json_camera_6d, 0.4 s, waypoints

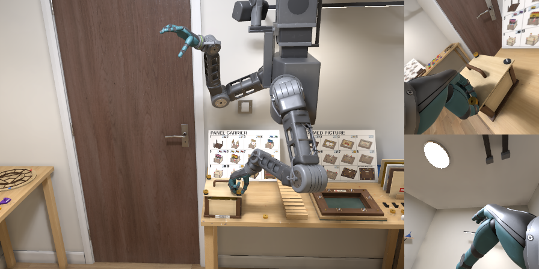R -121 -382 1490, -60 59 -54, -51 -81 -31, 96, tips 15 -12 123, 21 106 124, 4 106 125, -13 107 122. L 175 267 1692, 2 94 35, 88 15 -44, 16, tips 17 -32 124, 24 -62 125, 6 -64 125, -10 -40 63. Base. Camera 992, -3 -94 -35
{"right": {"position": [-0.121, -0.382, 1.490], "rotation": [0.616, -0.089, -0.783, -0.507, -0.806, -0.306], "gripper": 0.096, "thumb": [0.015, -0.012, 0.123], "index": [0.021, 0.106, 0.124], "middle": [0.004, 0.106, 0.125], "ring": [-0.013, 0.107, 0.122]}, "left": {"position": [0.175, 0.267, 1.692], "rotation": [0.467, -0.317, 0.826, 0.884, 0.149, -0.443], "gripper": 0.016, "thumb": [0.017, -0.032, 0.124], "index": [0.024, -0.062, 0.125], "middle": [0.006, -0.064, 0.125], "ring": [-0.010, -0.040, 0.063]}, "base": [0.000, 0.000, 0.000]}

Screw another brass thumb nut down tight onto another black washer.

{"right": {"position": [-0.121, -0.382, 1.490], "rotation": [0.616, -0.089, -0.783, -0.506, -0.806, -0.307], "gripper": 0.096, "thumb": [0.015, -0.012, 0.123], "index": [0.021, 0.106, 0.124], "middle": [0.004, 0.106, 0.125], "ring": [-0.013, 0.107, 0.122]}, "left": {"position": [0.175, 0.267, 1.692], "rotation": [0.966, -0.108, 0.236, 0.259, 0.338, -0.905], "gripper": 0.000, "thumb": [0.017, -0.052, 0.117], "index": [0.022, -0.051, 0.122], "middle": [0.006, -0.054, 0.121], "ring": [-0.010, -0.040, 0.058]}, "base": [0.000, 0.000, 0.000]}
